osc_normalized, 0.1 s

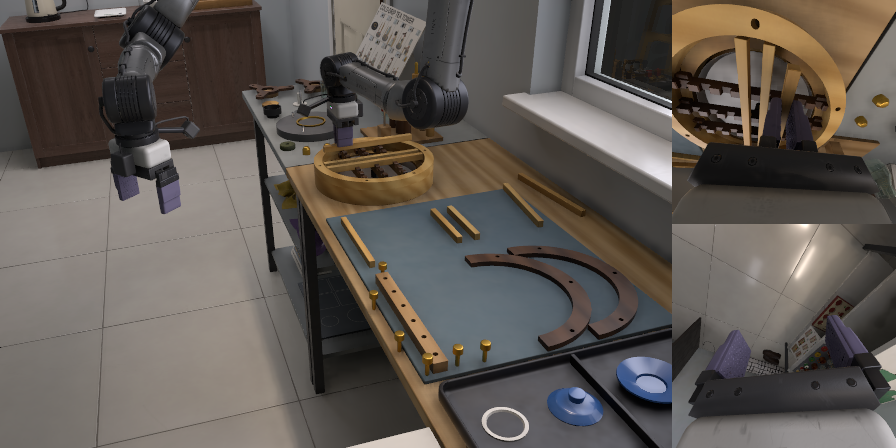R 558 -86 198, 0 0 -100, 0 100 0, 94. L -44 -89 101, 0 0 -100, -64 -77 0, 11. Base. Camera 1213 772 669, -72 -51 -46, -56 83 -4

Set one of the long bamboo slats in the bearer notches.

[0.000, 0.000, 0.000, 0.000, 0.000, 0.000, -1.00, 0.000, 0.000, -0.012, 0.000, 0.000, 0.000, 1.00, 0.000, 0.000, 0.000]
